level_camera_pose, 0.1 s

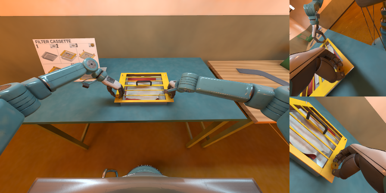R 164 463 404, -1 100 0, 1 0 100, 19, tips 10 29 124, 25 63 125, 7 62 125. L -171 464 399, 1 100 0, -100 1 9, 17, tips 15 -28 124, 25 -59 125, 6 -60 125. Base. Head 0 50. Camera 521, 0 77 64, 100 0 0
R541616351499600500501500600019t500500500i500500500m500500500 L457616350501600500400501509017t500500500i500500500m500500500 B500500500 E500500

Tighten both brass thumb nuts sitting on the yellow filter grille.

R541616351500600500483500598022t500498500i499502500m500502500 L457616350501600500400501509001t496482495i498508497m499514493 E499500
